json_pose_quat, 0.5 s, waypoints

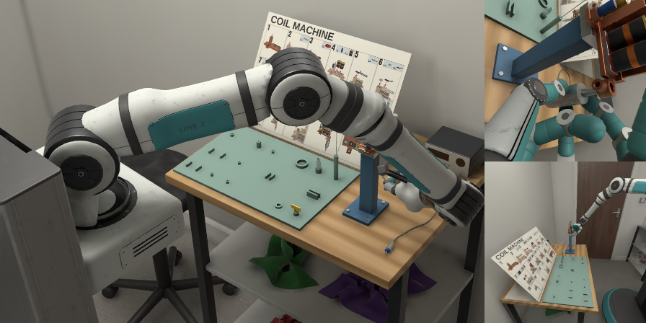R 668 -187 134, 40 82 -41, 90 -44 1, 23, tips 0 -8 147, 111 -37 129, 14 23 146, -14 21 146, 20 7 93. Base. Camera -444 -944 1162, 54 60 -59, 71 -70 -6
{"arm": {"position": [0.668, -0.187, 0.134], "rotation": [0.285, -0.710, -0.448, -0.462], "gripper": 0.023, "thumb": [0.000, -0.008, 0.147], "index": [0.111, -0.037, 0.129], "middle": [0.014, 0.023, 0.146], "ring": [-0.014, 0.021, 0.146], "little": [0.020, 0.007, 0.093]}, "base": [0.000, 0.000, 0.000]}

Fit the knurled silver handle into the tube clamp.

{"arm": {"position": [0.668, -0.187, 0.137], "rotation": [0.276, -0.715, -0.438, -0.471], "gripper": 0.009, "thumb": [0.000, 0.013, 0.133], "index": [0.112, -0.037, 0.129], "middle": [0.006, 0.008, 0.139], "ring": [-0.006, 0.007, 0.138]}}
